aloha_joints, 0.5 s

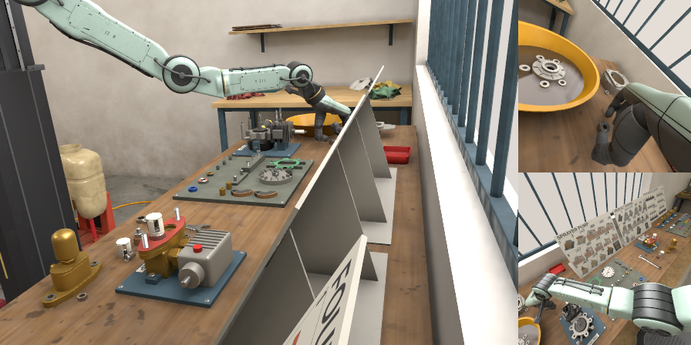R joints -32 47 44 6 -54 -10, 734 447 11, 2 1 -100, 77 63 2, 20, tips 22 29 129, 23 84 131, 8 52 90, -13 49 79. Torso joints 619. Base. Camera 936 -872 363, -32 89 -32, 95 31 -7
[-0.553, 0.828, 0.767, 0.105, -0.934, -0.167, 0.18, 0.022, 0.029, 0.129, 0.023, 0.084, 0.131, 0.008, 0.052, 0.090, -0.013, 0.049, 0.079, 0.619, 0.000, 0.000, 0.000]

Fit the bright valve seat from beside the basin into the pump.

[-0.553, 0.828, 0.746, 0.106, -0.912, -0.169, 0.17, 0.022, 0.030, 0.129, 0.023, 0.082, 0.131, 0.008, 0.052, 0.089, -0.013, 0.048, 0.079, 0.619, 0.000, 0.000, 0.000]
